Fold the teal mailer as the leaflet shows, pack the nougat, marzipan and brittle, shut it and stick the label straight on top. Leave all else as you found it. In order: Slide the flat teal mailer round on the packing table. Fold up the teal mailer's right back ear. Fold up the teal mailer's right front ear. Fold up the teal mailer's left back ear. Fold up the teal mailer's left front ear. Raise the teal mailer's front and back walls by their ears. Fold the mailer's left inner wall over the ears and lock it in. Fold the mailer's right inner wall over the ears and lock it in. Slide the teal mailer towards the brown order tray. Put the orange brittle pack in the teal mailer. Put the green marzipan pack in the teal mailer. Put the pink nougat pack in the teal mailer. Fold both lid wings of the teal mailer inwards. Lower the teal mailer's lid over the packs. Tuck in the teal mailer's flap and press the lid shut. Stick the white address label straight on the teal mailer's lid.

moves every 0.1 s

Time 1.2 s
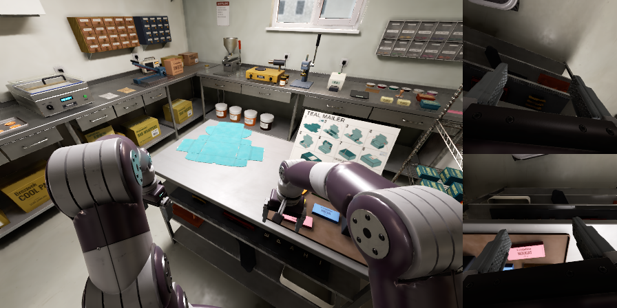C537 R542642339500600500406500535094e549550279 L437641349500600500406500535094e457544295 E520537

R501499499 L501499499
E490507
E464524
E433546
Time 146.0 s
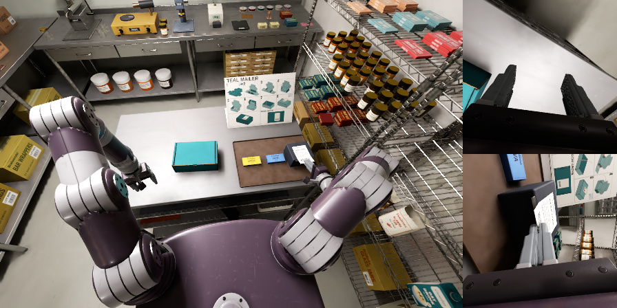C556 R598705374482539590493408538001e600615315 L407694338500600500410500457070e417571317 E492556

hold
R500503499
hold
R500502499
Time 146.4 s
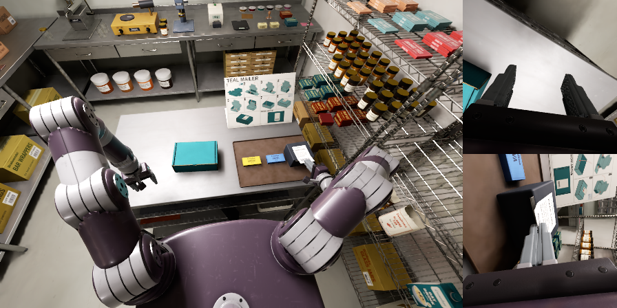C556 R598705375482539590492408538001e600615315 L407694338500600500410500457070e417571317 E492556

R500493499497501500500
R500483499496501500500
R500474498496501500500
R499471497497501500500
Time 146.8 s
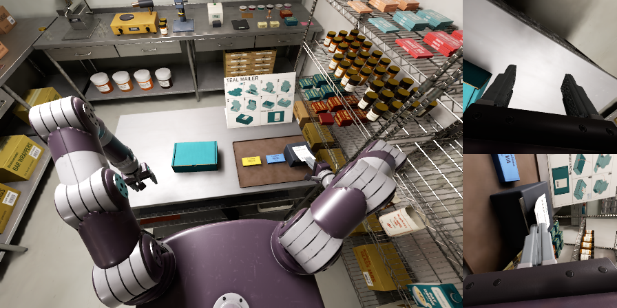C556 R598698374483543589493409542000e599606314 L407694337500600500410500457070e417571315 E492556

R493471498497500499500
R485475501497500499500
R467483503497501500500
R449491505497501500500
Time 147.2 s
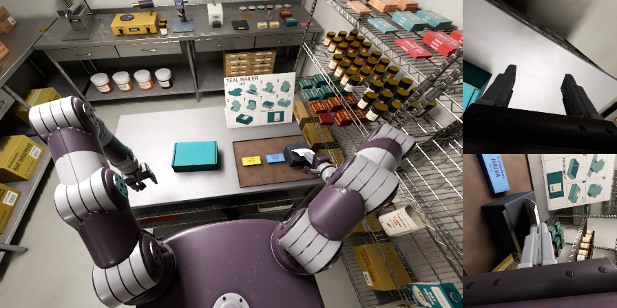C556 R590688375484547587492412546000e592593318 L407694338500600500410500457070e417571316 E492556

R441494505497502499500
R439495504497502499500e453491529 Le500501500
R438496504498501500500
R439496504498501500500 L501499501500501500460
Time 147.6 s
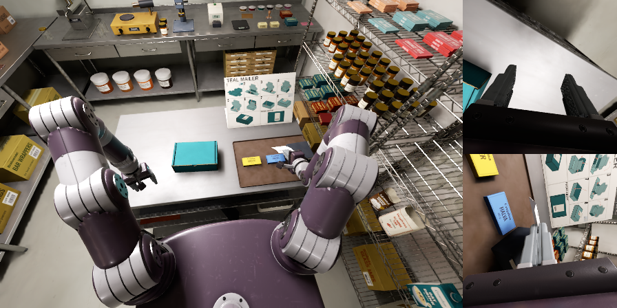C556 R564686378487551585493414550000e572588330 L407694338500600500410500457070e417571316 E492556

R440496504497502500500 L505500511501508500460
R439496505497502500500 L510501523502516501460
R439497505497501499500 L515501537503525502471
R439496505497501499500 L518501547504532502500
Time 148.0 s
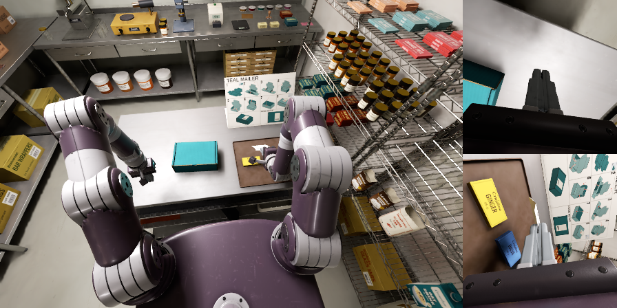C556 R537685381489555583494416555000e543584335 L412695348499600502402499479000e422574320 E492556

R439496505497501500500 L520501550505536503500
R439496505497501500500 L520502549505537504500
R440496504497502500500 L519502547505537504500
R439495505497502499500 L517502543506537505500
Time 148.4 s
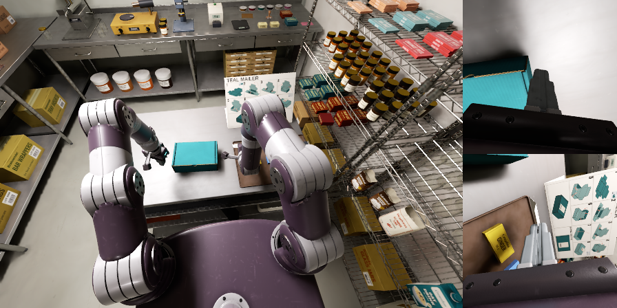C556 R509684384492559580495419559000e516581329 L420696369497599510406494533000e431581326 E492556

R439495505496501499500 L513502538506537506500
R439496505496501500500 L511502534506537506500
R440496505497502500500 L508502530506537507500
R441495505497502500500 L505503525506536509500
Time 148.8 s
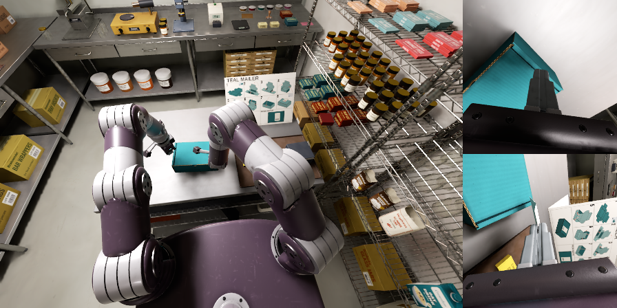C556 R482682387495563577496423563000e499581322 L425698385496598520440482578000e435587330 E492556

R445496504497502500500 L502502520506535510500
R453496503497501500500 L501501515505532509500
R469497501 L501501507503519506500
R484498500 L501500502502506502500
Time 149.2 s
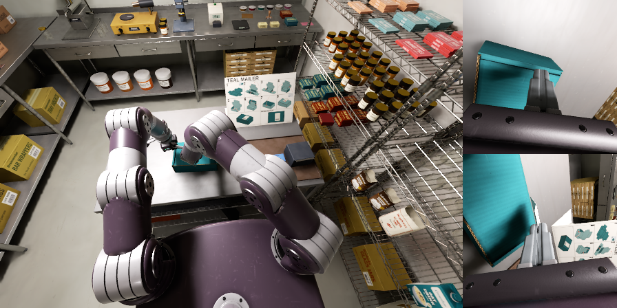C556 R461681389496566575497425566000e490585318 L426699392495596528481471594000e436591331 E492556

R492498501500501500500 L501498500501501500500
R494498501 L501498499
hold
R500499500
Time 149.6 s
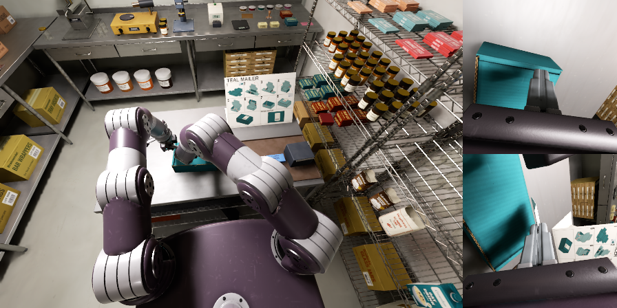C556 R458681389497567575497425567000e488586317 L426699392495596529482470594000e436591331 E492556

hold
hold
hold
hold
R502498499
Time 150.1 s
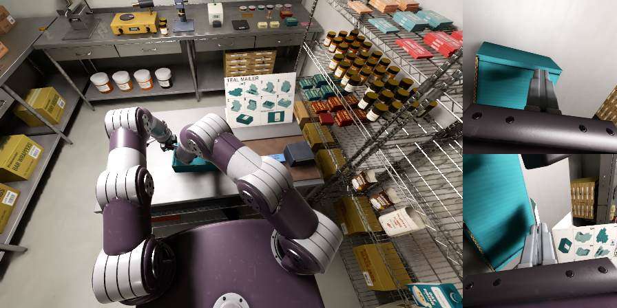C556 R457681390497567575498425566000e488586318 L426699392495596529481470594000e436591331 E492556

hold
R502499499
hold
hold
R501507499
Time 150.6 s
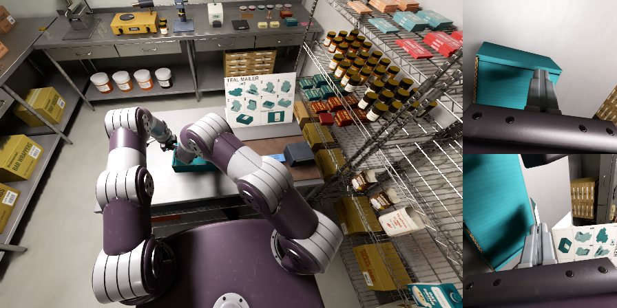C556 R458681390497567575498425566000e488586318 L426699392495596529481470594000e436591331 E492556

R501515499
R501517498
R502515496 L503499499
R502514491 L512500502500502501500
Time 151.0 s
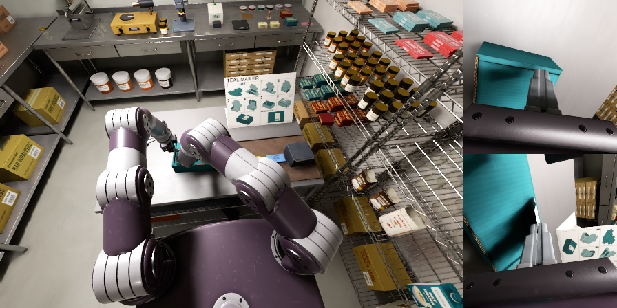C556 R458688389497567575498425567000e487592318 L426699392495596529481470594000e436591331 E492556

R502514487502500501500 L524501506500505501500
R503516486503500501500 L537502510500507500500
R503517487504500500500 L547502513501509500500
R502518489505500500500 L553503515501511500500
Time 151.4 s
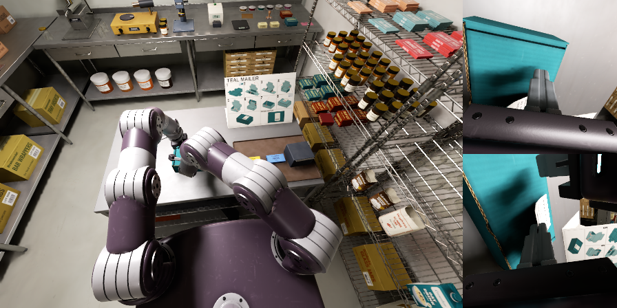C556 R458695384497564577498423564000e484598317 L441700397497595530491470595000e444594333 E492556

R501518491505500501500 L552505515501511500500
R501516492504499500500 L540511511500508500500
R501512495504500500500 L525516506500505500500
R501507497503500500500 L512516502
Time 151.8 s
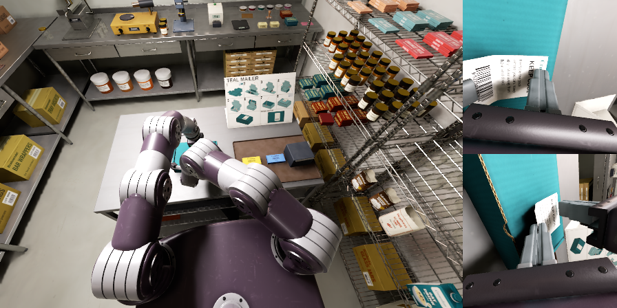C556 R458703381497558581498419558000e482606315 L458705401501596530503470595000e453602334 E492556

L504513500501501499500
R501499498 L501507499
hold
R501498498
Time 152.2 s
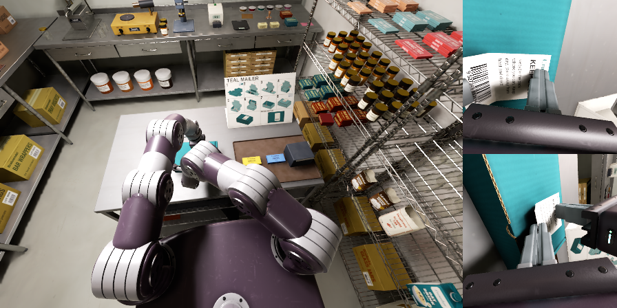C556 R458704382496557582499418557000e482608315 L459708402501595530504470595000e454605335 E492556

hold
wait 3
Re505501496 Le500506501
R501498498500500499514
Re505501496 Le498506501
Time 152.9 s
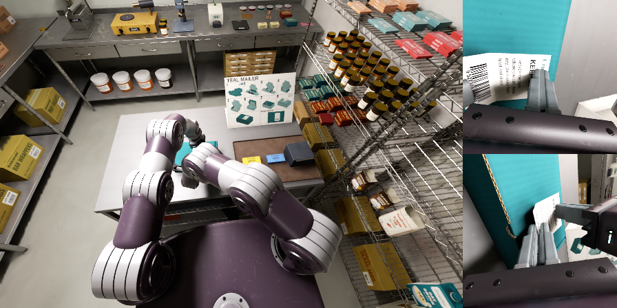C556 R458704382496557582498418557014e483608314 L459708402501595530504470595000e454604335 E492556

hold
hold
hold
R501500498
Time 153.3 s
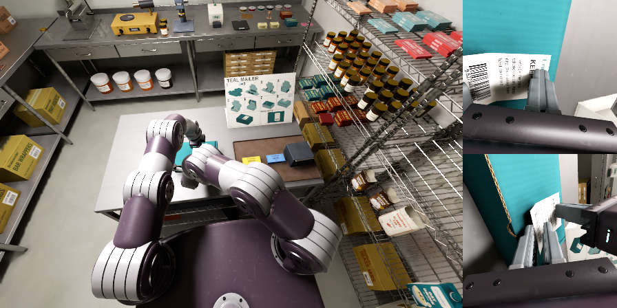C556 R458703381497557582498418557014e484609314 L459708403502595531504469595000e454605336 E492556

R501501495
R502500489
R503499482
R502498477
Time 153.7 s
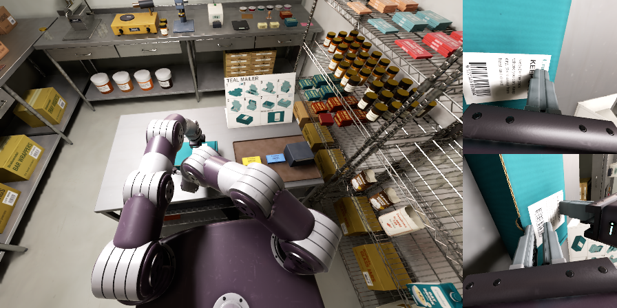C556 R458704378497557582498418557014e483608311 L459708403501595531504469595000e454605335 E492556

R503497474 L501505499
R510492475 L501498498
R520486478 L501490496
R528481482 L502489485
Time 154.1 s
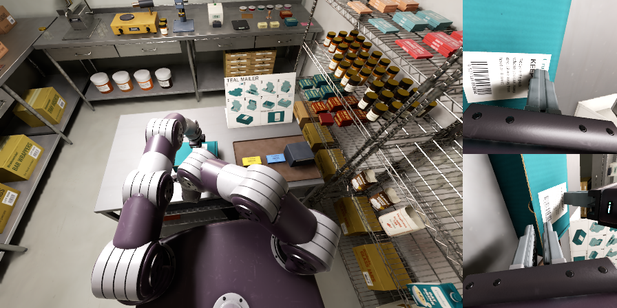C556 R461701366497557582498418557014e482601305 L459707402502595530504470595000e454602335 E492556

R533477486500500500540 L503494472
R531478492500500500540 L502503475
R526481498500500500528 L501509488
R516489502 L500510497
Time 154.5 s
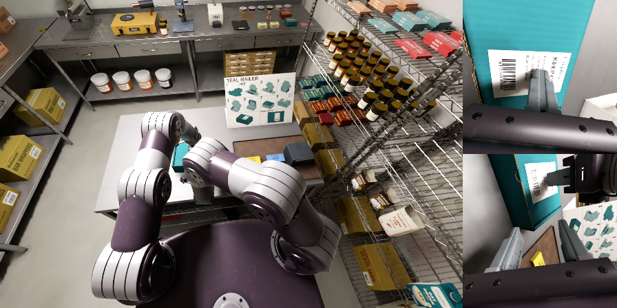C556 R475691361496558582498418558060e487590306 L459707393502595531504469595000e454597334 E492556

R506496502 L500508499
hold
L500503499
L500497498
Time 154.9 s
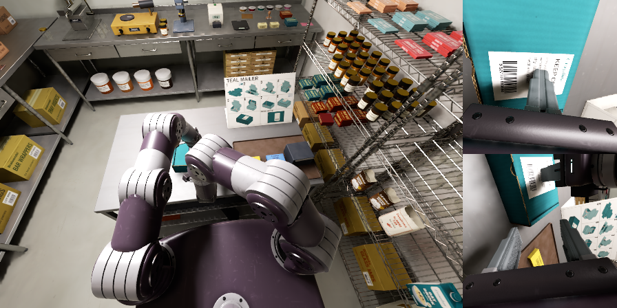C556 R476691362496558582498418558060e488590306 L459708393502595531504469595000e454598334 E492556

L500490496500501500500
L501490484
L503495469
L503503473
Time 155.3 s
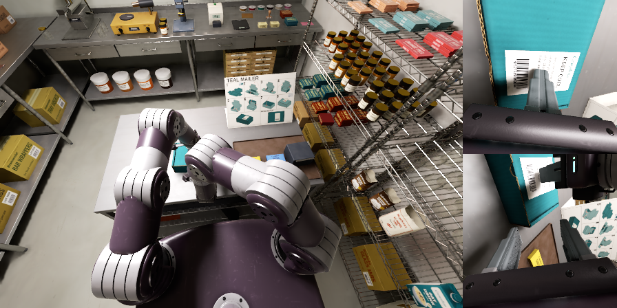C556 R476691361496558582498418558060e489589305 L459705386502595531505469595000e455591331 E492556

L502510487
L501511497
L501507500
hold
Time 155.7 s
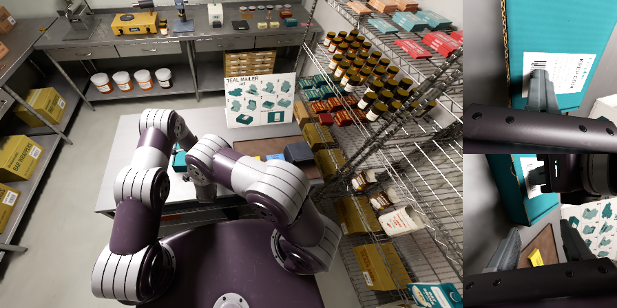C556 R476690362496558582498418558060e488590306 L459708383502595531505469595000e455592333 E492556

hold
L500504499
hold
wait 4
R499500500
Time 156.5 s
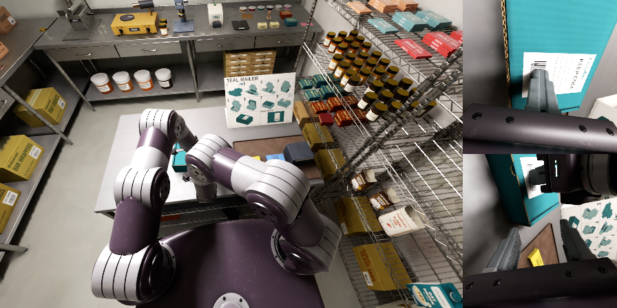C556 R476691362496558582498418558060e488590306 L459708384502595531505469595000e455592333 E492556

hold
hold
L500491499
L498478499500500500528
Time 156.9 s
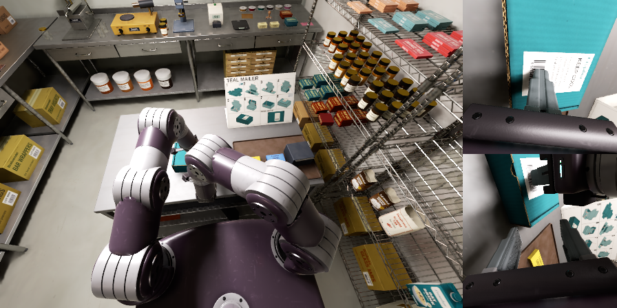C556 R476691362496558582498418558060e488590305 L459705383502595531504469595000e455591332 E492556

L485466498500497500500
L471463493500493500540
L463467491500491500540
L462474492499491500540
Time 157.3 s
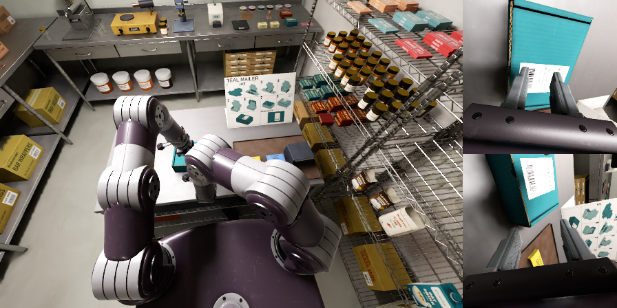C556 R476691362496558582498418558060e488590306 L446691381499595531495469595043e448578328 E492556

L470482495499493500536
L481488497500496501500
L491493498500498501500
hold
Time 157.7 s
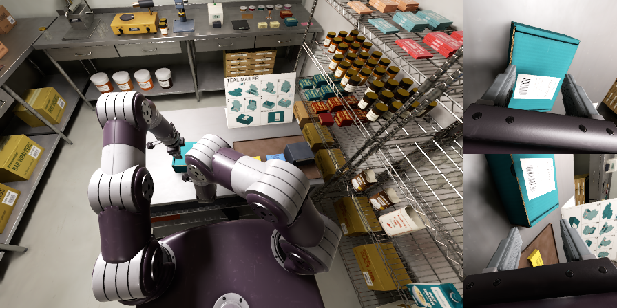C556 R476691362496558582498418558060e489590305 L439687380497595530490470595070e443574325 E492556

R501499499 L501499499
hold
hold
hold
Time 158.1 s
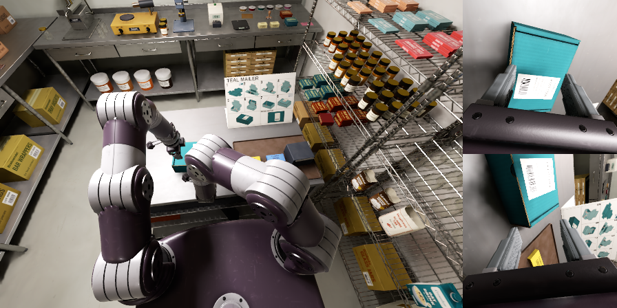C556 R476691362496558582498418558060e488590305 L439687380497595530490470595070e443574325 E492556

hold
hold
hold
hold
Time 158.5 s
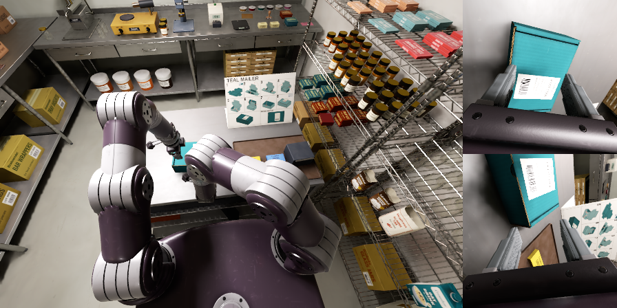C556 R476691362496558582498418558060e488590305 L439687380497595530490470595070e443574325 E492556

hold
hold
hold
hold
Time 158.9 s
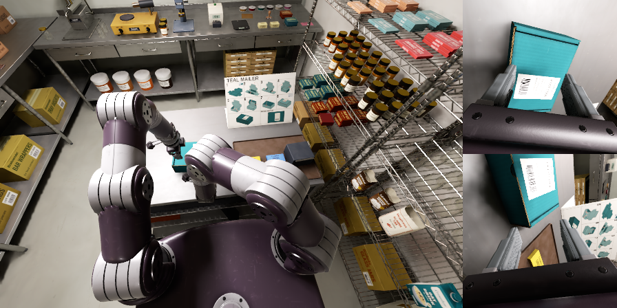C556 R476691362496558582498418558060e488590305 L439687380497595530490470595070e443574325 E492556

done
